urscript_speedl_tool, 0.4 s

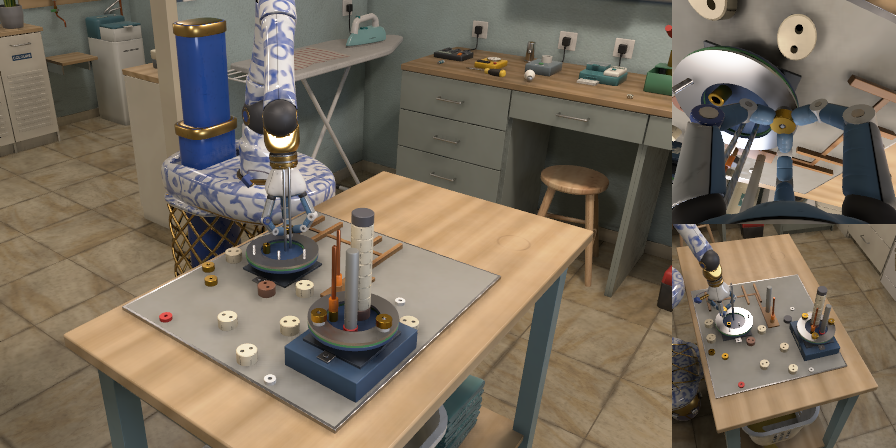R -94 647 1252, 6 99 -16, 76 5 64, 19, tips 0 -19 131, 16 9 131, -14 9 130. Base. Camera 1538, 1 45 90, 100 -1 0

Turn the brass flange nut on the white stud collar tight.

speedl(in_tool([0.002, -0.002, 0.000, 0.14, 0.06, 0.84]), a=5)
rq_move(247)
set_thumb([0.000, 0.000, 0.000])
set_index([0.000, 0.000, 0.000])
set_middle([0.000, -0.004, 0.002])
set_base([0.000, 0.000, 0.000])
